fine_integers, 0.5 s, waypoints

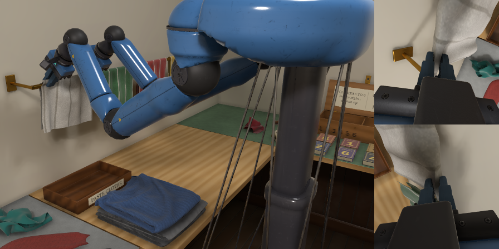R 750 -61 485, 71 0 -70, 70 0 71, 12. L 750 118 485, 71 0 -70, -70 0 -71, 13. Base. Camera -335 912 769, 50 -80 -33, -84 -54 2
74992,-6117,48531,17558,17598,7309,1241,75015,11829,48538,-17573,17547,-7333,1286,0,0,0

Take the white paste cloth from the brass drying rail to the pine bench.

74788,-6143,48818,17588,17554,7299,588,74788,11904,48823,-17577,17579,-7280,824,34,0,0
